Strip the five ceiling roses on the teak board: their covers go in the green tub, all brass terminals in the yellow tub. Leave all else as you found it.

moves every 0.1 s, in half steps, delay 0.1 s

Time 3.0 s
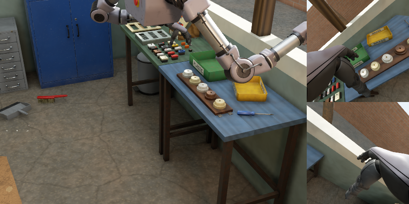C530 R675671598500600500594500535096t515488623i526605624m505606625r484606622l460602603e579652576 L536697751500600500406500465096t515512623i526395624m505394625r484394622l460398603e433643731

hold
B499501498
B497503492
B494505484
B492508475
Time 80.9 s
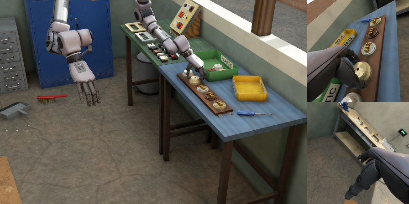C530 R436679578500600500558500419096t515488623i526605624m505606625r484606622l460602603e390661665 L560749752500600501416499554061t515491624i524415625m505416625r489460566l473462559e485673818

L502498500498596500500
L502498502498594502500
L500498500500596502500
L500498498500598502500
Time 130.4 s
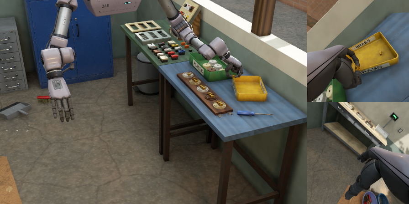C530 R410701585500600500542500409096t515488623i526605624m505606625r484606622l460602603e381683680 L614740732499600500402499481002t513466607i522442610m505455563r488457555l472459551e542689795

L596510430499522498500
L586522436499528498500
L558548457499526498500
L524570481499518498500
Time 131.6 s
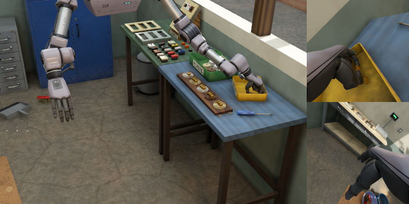C530 R410702585500600500542500409096t515488623i526605624m505606625r484606622l460602603e381683680 L639759715500600500400500506002t515467608i522443609m505455563r488457555l472459551e550684760

Lt504484492i499516489
Lt501494498i499506497
Lt500501500i500501500
Li500499500
L500498500500498500500
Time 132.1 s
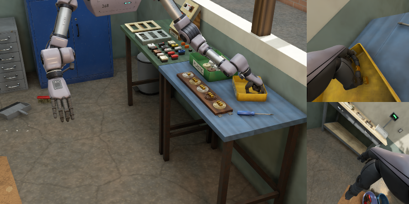C530 R410702585500600500542500409096t515488623i526605624m505606625r484606622l460602603e381683680 L639759715500600500400500506004t514468608i522442610m505455563r488457555l472459551e550684760

L500488500t501500499i500499499
L500474500t500502499i500498499
L501458502t501506500i501494499m500501503r500501503l500501502
L499446503500496500500i501493500m500500506r500501505l500501504
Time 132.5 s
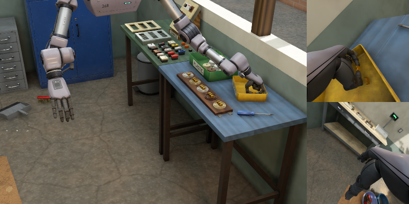C530 R410701585500600500542500409096t515488623i526605624m505606625r484606622l460602603e381683680 L639756715500600500400500505007t515470608i522440609m505455563r488457555l472459551e550684762

L483436512500486500500t500502501i500496501m500500506r500501506l500501504
L463436525501476502500t500499500m500500506r500501506l500501505
L434460544501476502500i500501500m500501505r500501505l500501504
L412484558500480500500t500499500r500501504l500501504
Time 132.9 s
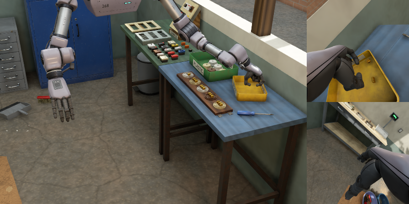C530 R410701585500600500542500409096t515488623i526605624m505606625r484606622l460602603e381683680 L635743718500600500400500495014t515474608i523434610m505456570r489459562l473461555e549686772

L400500566501484502500m500500502l500501502
L400502566501486502500
L400502566501486502500
L399502568501484502500
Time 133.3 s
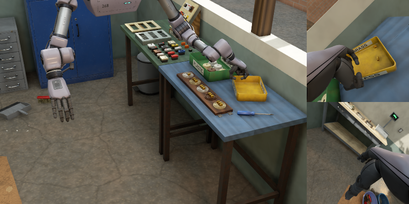C530 R410702585500600500542500409096t515488623i526605624m505606625r484606622l460602603e381683680 L615741731500600500402500482012t516473608i523434609m505457574r489460566l473462559e541690793

L399502568501488502500
L400502566501490502500
L396502567501488502500
L396502567501486502500
